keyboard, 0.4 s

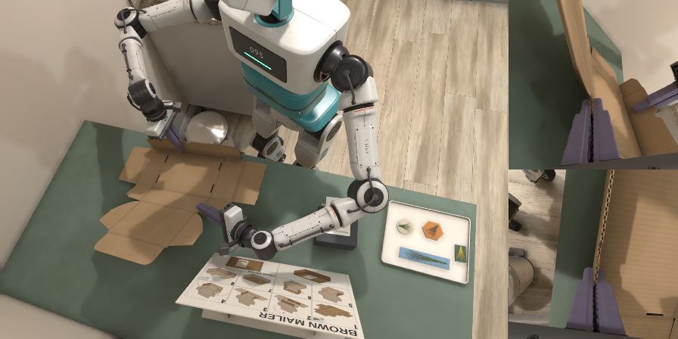R -366 951 506, 14 97 -19, -30 -14 -94, 3. L -268 922 270, -77 37 52, 0 -82 58, 2. Base. Camera 1023, -10 91 39, 99 11 0

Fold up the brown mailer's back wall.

R> d39 f12 i4 e6 j2 x3 L> d17 f11 w4 k17 e10 j10 x2
